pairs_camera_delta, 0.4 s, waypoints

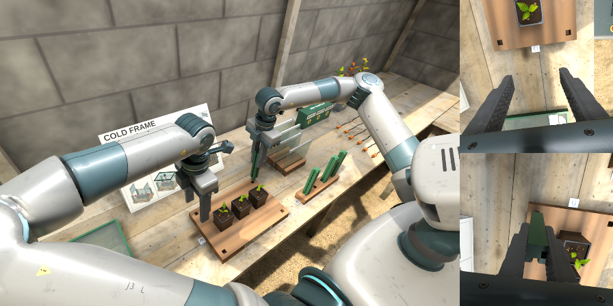R 103 33 891, -7 75 66, 60 56 -57, 22. L -92 152 652, -7 74 67, 61 56 -56, 68. Base. Camera 1612, 7 -74 -67

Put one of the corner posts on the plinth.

R: position x=-2 y=+14 z=+11 rotation rx=+0.5 ry=-0.7 rz=+0.0 grip=-22 | L: position x=+0 y=+0 z=+0 | base forward=+0 left=+0 turn_left=+0.0
